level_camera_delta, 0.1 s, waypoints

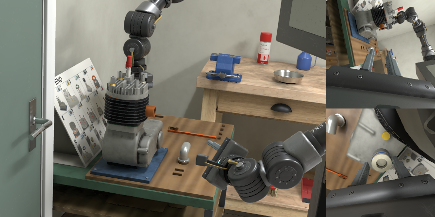R -55 567 1732, 0 100 0, -84 0 -54, 60. L 152 512 1263, -35 9 93, 47 -84 26, 30. Base. Camera 1542, 2 31 95, 100 -8 0

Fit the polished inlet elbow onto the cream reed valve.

R570470480500529500486 L500499499499500500500 B500500500
